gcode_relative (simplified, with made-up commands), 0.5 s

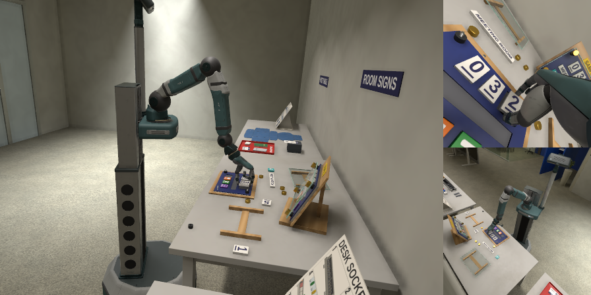R 490 -248 35, -5 -17 -98, 96 -29 0, 29, tips 15 16 124, 15 76 125, 7 45 63. Base. Camera 170 -1566 606, 14 95 -28, 99 -13 5

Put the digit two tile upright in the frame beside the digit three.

G91 G1 X-0.9 Y-0.9 Z-5.7 A-0.5 B-0.3 C0.2 S14.2
